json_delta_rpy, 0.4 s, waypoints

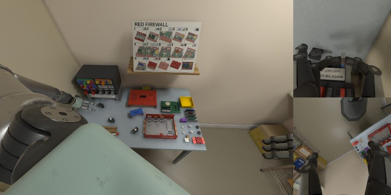R 384 -270 1329, 0 0 -100, 0 100 0, 126, tips 0 -75 145, 23 74 147, 0 74 147, -23 74 147. L 263 761 925, 35 12 -93, -41 91 -4, 5, tips 0 14 128, 23 -90 139, 0 -8 131, -23 -90 139. Base. Camera 117 45 1656, 54 36 -76, 56 -83 0

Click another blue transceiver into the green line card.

{"right": {"position": {"x": 0.1, "y": 0.1, "z": -0.1}}, "left": {"position": {"x": -0.7, "y": -44.3, "z": -9.0}, "rotation": {"roll": -4.4, "pitch": 1.7, "yaw": -32.3}, "grip": 0.00, "thumb": {"thumb_x": 0.0, "thumb_y": -3.5, "thumb_z": -1.0}, "index": {"index_x": 0.0, "index_y": 3.2, "index_z": 1.6}, "middle": {"middle_x": 0.0, "middle_y": 5.5, "middle_z": -3.0}, "ring": {"ring_x": 0.0, "ring_y": 2.5, "ring_z": 1.5}}, "base": {"forward": 0.1, "left": 0.0, "turn_left": 0.0}}
